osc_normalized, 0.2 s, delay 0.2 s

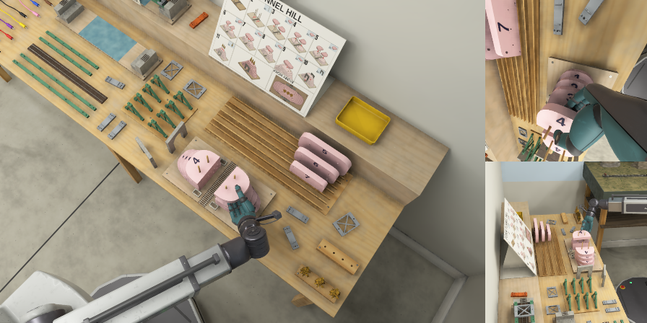R 666 -36 109, 45 89 -11, 2 -13 -99, 34, tips 15 22 121, 21 72 123, 4 71 123, -13 72 120, -28 74 108. Base. Camera 381 -296 1386, 27 23 -93, 66 -76 0

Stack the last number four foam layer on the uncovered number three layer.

[-0.009, -0.013, -0.030, -0.201, 0.106, 0.001, 0.27, 0.000, 0.000, 0.000, 0.000, 0.000, 0.000, 0.000, 0.000, 0.000, 0.000, 0.000, 0.000, 0.000, 0.000, 0.000, 0.000, 0.000, 0.000]
